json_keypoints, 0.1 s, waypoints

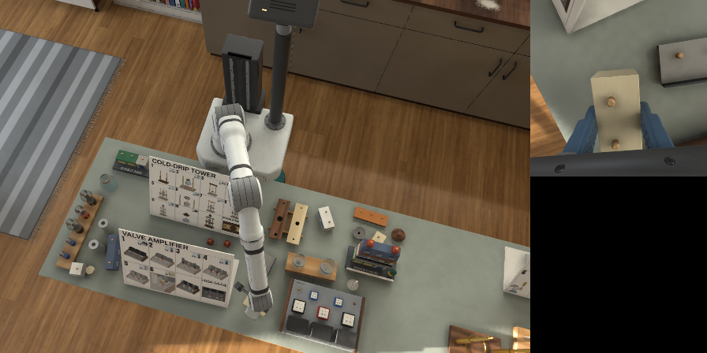R 636 250 828, -2 -7 -100, -96 28 0, 43. Base. Camera 824 285 2474, -39 -7 -92, -24 97 3
{"arm": {"points": [638.5, 258.4, 947.6, 666.8, 241.5, 827.9, 605.9, 259.3, 827.9]}, "base": [0.0, 0.0, 0.000]}

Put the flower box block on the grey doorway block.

{"arm": {"points": [640.2, 259.5, 1012.9, 662.1, 241.6, 893.2, 612.4, 261.9, 893.1]}, "base": [-0.5, 0.0, 0.000]}
